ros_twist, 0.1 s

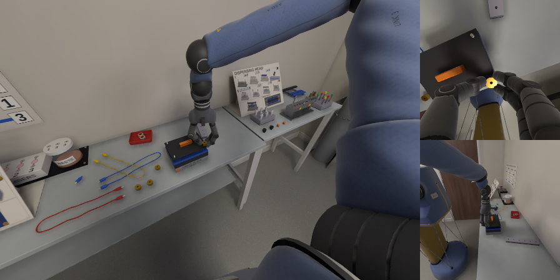R 625 -218 120, 0 -1 -100, -32 -95 1, 13, tips 0 -19 176, 15 15 177, -15 18 178. Base. Camera 134 -39 590, 69 -29 -66, -39 -92 0

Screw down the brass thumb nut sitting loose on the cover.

twist: {linear: {x: 0.004, y: -0.004, z: -0.004}, angular: {x: 0.00, y: 0.01, z: -1.82}}
gripper: {position: 0.000}
thumb: {thumb_x: 0.000, thumb_y: 0.000, thumb_z: 0.000}
index: {index_x: 0.000, index_y: 0.000, index_z: 0.000}
middle: {middle_x: 0.000, middle_y: 0.000, middle_z: 0.000}
cmd_vel: {linear: {x: 0.000, y: 0.000}, angular: {z: 0.00}}
